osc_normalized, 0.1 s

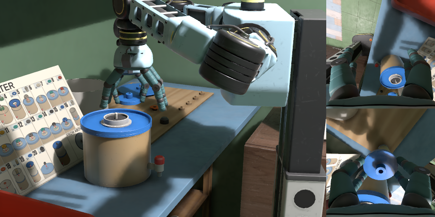R 406 -164 170, 0 -1 -100, -97 -26 1, 65, tips 19 -40 130, 19 41 131, -19 39 131, -19 -39 131. L 330 284 297, 0 0 -100, 100 -5 0, 112, tips 18 66 131, 19 -66 131, -19 -66 131, -19 66 131. Base. Camera 182 1366 640, 7 -95 -31, -100 -8 1

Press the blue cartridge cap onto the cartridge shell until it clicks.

[0.007, 0.138, 0.048, 0.000, 0.000, 0.000, 0.11, 0.000, 0.000, 0.000, 0.000, 0.000, 0.000, 0.000, 0.000, 0.000, 0.000, 0.000, 0.000, 0.000, 0.002, 0.000, 0.000, 0.000, 0.000, -1.00, 0.000, 0.000, 0.000, 0.000, 0.000, 0.000, 0.000, 0.000, 0.000, 0.000, 0.000, 0.000, 0.000, 0.000, 0.000]
